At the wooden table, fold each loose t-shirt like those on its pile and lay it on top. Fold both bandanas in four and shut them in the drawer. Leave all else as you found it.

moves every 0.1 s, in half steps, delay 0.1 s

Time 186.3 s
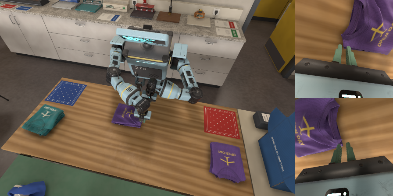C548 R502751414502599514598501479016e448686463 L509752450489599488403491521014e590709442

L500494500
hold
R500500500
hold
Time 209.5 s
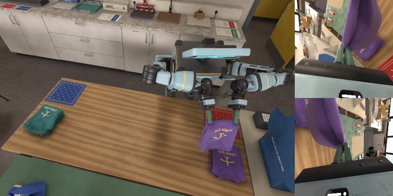C548 R596694374516561423502421438006e510649421 L633694375489561421498579561006e712659442

B499476528
B500481522
B500489513
hold
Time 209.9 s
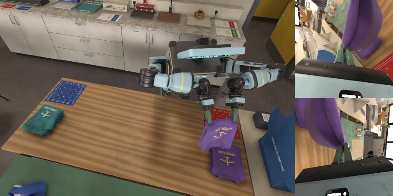C548 R596694373522561424506421439006e508649415 L632694377494561421494579561006e707659449

hold
hold
hold
hold
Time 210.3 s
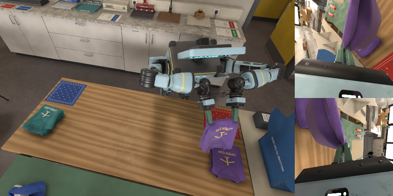C548 R597694373522561424506421439006e508649415 L633694377494561421494579561006e708659449

hold
R506500487 L506500483
R510502471498502498500 L511500465498502498500
R512504461497504495500 L513502451499504496500
